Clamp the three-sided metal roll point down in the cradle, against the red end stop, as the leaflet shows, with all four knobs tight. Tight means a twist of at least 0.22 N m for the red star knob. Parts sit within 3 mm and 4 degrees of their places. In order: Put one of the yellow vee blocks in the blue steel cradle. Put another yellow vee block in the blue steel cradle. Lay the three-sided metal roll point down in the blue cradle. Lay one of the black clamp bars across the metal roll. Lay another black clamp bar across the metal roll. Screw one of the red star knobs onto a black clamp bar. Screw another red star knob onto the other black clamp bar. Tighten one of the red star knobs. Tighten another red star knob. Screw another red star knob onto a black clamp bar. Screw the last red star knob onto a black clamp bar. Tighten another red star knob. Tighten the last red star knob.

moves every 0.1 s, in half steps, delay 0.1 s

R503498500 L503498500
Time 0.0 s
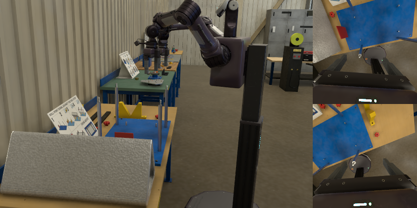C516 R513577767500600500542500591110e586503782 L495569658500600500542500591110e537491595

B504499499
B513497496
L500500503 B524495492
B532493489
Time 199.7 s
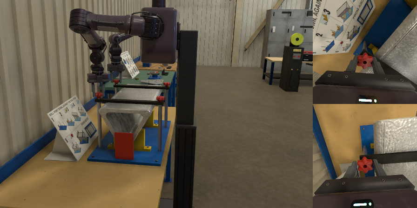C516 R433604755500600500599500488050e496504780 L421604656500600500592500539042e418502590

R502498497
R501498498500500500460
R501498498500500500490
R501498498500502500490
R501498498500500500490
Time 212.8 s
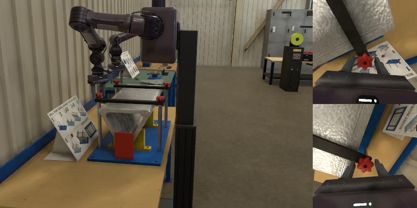C516 R434605755500600499410500455059e497507780 L421605656500600500445500416059e418499591

R504498498502386501500 L503500500500410500500
R502498497502386501500 L501500498500410500500
R501498498500388500500e494500501 L502498497500410500500e501520496
R501498498500386500500e488490499 L502498497499410502500e498508499
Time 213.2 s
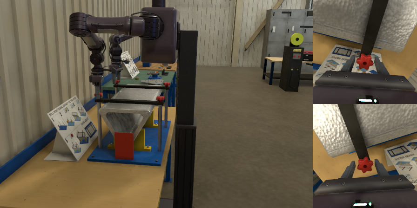C516 R434604755500600500476500403059e497507780 L421605656501600500512500401059e418506589

R502498497500386500500 L504498498499408502500
R502498497500386500500 L503500500500408500500e500516500
R504500498500386500500 L502500497500410500500e500506500
R501498498500386500500 L500498497502410501500
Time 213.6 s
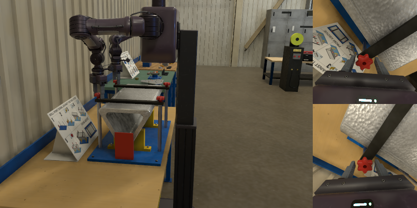C516 R434605755501600500559500419059e496506780 L422606656500600500573500432059e418508588

R501496498500386500500 L501498498502408501500e499496502
R502498497500394500460e492494497 L502500497500414500460
R502498497500434500460 L502498497500448500460
R501498498500478500460 L502498497500484500460
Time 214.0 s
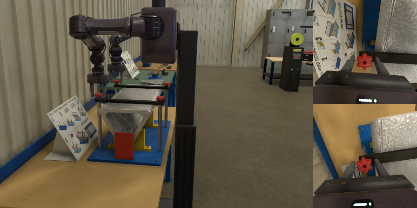C516 R434604755500600500599500486059e496506780 L421605656500600500599500489059e418508588

R504500498500498500460 L502500497500498500500
R504498498500500500460 L503498500500500500460
R504498498500500500490 L504498498500500500490
R504498498500500500490 L504498498500500500490
R504498498500502500490 L504498498500502500490
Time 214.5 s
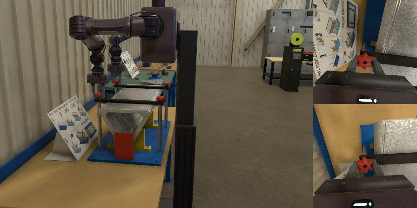C516 R434605755500600500600500490042e496505780 L421605656500600500600500492042e418509587

hold
R504498498500500500500
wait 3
R504498498500548500500 L504498498500538500500
R504498498500596500500 L504498498500578500500e499478509
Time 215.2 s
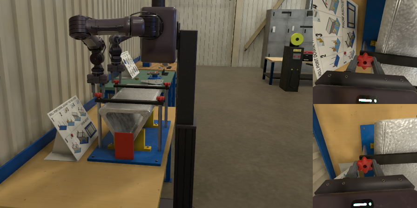C516 R434605755500600500599500490042e496505780 L421605656500600500600500492042e418509587

R504498498500614500500 L504498498500590500500
R504498498500614500500 L504498498500590500500
R504498498500614500500e491496499 L506500499500592500500e501488506
R501498498500614500500 L506500499500592500500e501474516
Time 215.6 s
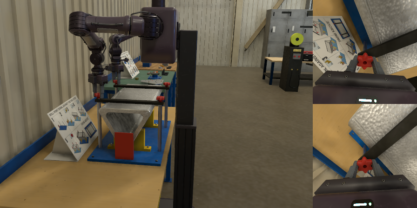C516 R434605755500600500562499422042e497506780 L421605656500600500575500434042e418504589

R501498498500614500500 L506498499498592499500
R503498500500614500500 L506500499498592499500
R503498500500614500500e492498497 L506500499500590500500
R503498500500614500500 L505500496500592500500
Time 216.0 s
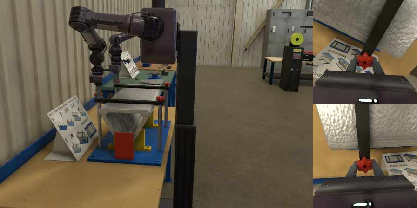C516 R434605755500600499470499405042e497507780 L421605656500600500506500400042e418497592

R503498500500614500500 L505500496498592499500
R503498500501616498500 L505500496500592500500e506470522
R503498500501616498500 L505500496500592500500
R503498500500614500500e493498500 L505500496500590500500
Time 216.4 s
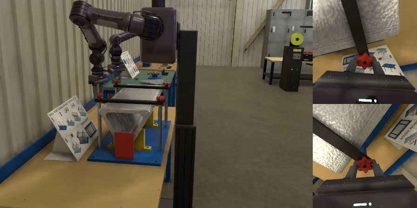C516 R434605755500600499412500452042e498507780 L421605656500600500448500415042e419492595

R503498500500614500500 L505500496500590500500
R503498500500614500500 L505500496499592502500
R503498500500614500500 L505500496500592500500
R503498500500614500500 L505500496500592500500
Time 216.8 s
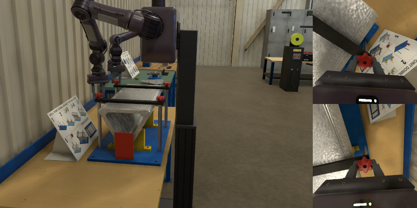C516 R434605755499600500407499537042e498507780 L421605656500600500405500468042e420486599

R503498500500616500500 L505500496499592502500
R503498500500616500500e491496499 L504500495500590500500e505494511
R503498500500614500500 L502500497500590500500e500502503
R504498498500614500500 L502500497500592500500e500504503
